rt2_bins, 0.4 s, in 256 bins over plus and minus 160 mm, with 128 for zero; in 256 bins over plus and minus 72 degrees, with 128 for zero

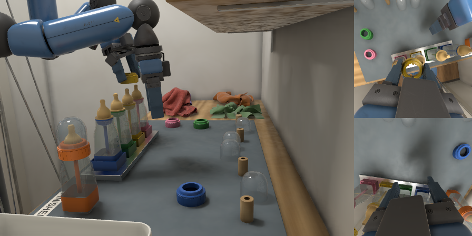R 516 -67 153, 6 3 -100, 34 -94 -1, 75. L 407 72 223, 31 -13 -94, -40 -92 -1, 55. Base. Camera 700 -764 306, -18 95 -24, 98 17 -5

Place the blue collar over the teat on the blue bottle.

0 163 66 99 132 116 110 50 129 106 124 128 128 121 114 128 128 128
